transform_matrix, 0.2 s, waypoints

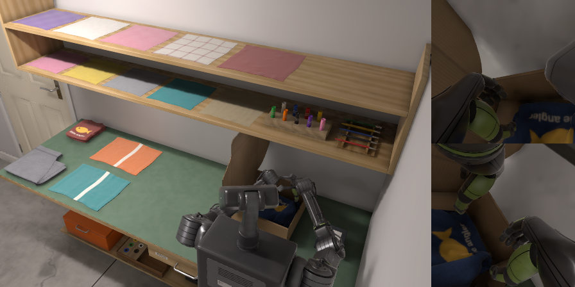R 663 6 131, 20 -2 -98, 87 46 17, 45, tips 15 17 125, 21 77 125, 4 77 125, -13 77 122, -28 79 109. L 668 129 130, 21 -2 -98, -87 -46 -18, 45, tips 15 -17 124, 21 -77 125, 4 -77 126, -13 -77 122, -28 -79 109. Base. Camera -698 -260 1384, 72 38 -58, 46 -89 0
right matrix: -0.450 0.871 0.200 0.663 0.887 0.462 -0.015 0.006 -0.106 0.171 -0.980 0.131; gripper: 0.045; thumb: 0.015 0.017 0.125; index: 0.021 0.077 0.125; middle: 0.004 0.077 0.125; ring: -0.013 0.077 0.122; little: -0.028 0.079 0.109
left matrix: 0.445 -0.871 0.209 0.668 -0.888 -0.459 -0.023 0.129 0.116 -0.175 -0.978 0.130; gripper: 0.045; thumb: 0.015 -0.017 0.124; index: 0.021 -0.077 0.125; middle: 0.004 -0.077 0.126; ring: -0.013 -0.077 0.122; little: -0.028 -0.079 0.109
base: 0.000 0.000 0.000

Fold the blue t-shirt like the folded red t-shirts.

right matrix: -0.458 0.876 0.151 0.687 0.885 0.465 -0.014 0.010 -0.083 0.128 -0.988 0.105; gripper: 0.046; ring: -0.013 0.078 0.122
left matrix: 0.423 -0.891 0.166 0.691 -0.902 -0.432 -0.022 0.130 0.091 -0.141 -0.986 0.101; middle: 0.004 -0.078 0.126
